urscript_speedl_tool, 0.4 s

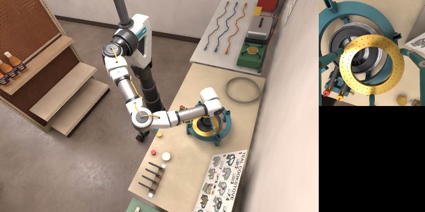R 143 1066 566, 0 100 0, -55 0 -84, 157, tips 0 -86 200, 73 43 201, -73 43 201. Base. Camera 1222, -12 82 56, 99 14 0

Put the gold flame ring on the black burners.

speedl(in_tool([-0.008, -0.114, 0.064, 0.00, 0.00, 0.00]), a=5)
rq_move(47)
set_thumb([0.000, 0.000, 0.000])
set_index([0.000, 0.000, 0.000])
set_middle([0.000, 0.000, 0.000])
set_base([0.000, 0.000, 0.000])
